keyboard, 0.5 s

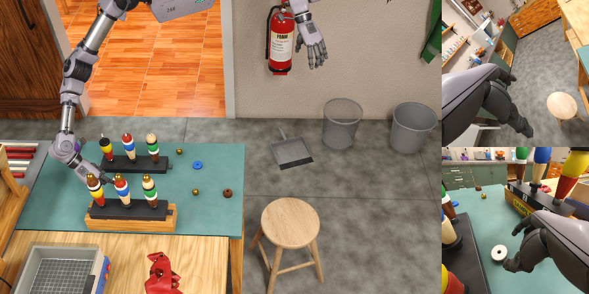R -537 1420 1159, 38 86 34, 60 5 -80, 36, tips 15 11 124, 24 81 126, 5 43 74, -11 40 66, -27 38 59. L 280 1048 1426, 0 100 0, -44 0 90, 96, tips 15 12 123, 26 -105 124, 5 -106 125, -16 -106 122, -40 -102 103. Base. Camera 1482, -3 73 68, 100 5 0

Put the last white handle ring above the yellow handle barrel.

R> a1 f3 q1
